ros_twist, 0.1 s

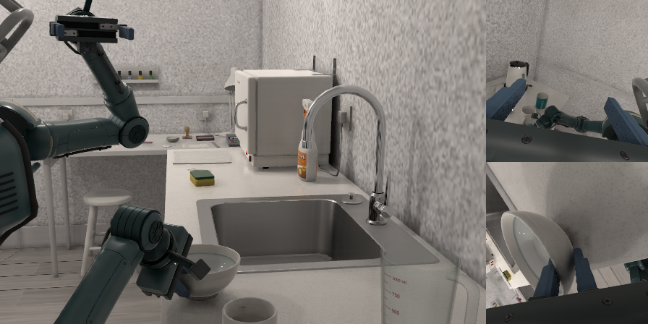R 423 -65 52, 34 60 -73, -36 -63 -69, 19. L 277 67 484, 31 -95 -7, -95 -31 4, 110. Camera 411 -971 476, 12 97 -22, 99 -12 0

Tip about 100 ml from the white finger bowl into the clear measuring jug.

right_twist: {linear: {x: 0.025, y: -0.018, z: 0.142}, angular: {x: 0.04, y: 0.00, z: -0.21}}
right_gripper: {position: 0.013}
left_twist: {linear: {x: 0.000, y: 0.000, z: 0.000}, angular: {x: 0.00, y: 0.00, z: 0.00}}
left_gripper: {position: 0.110}
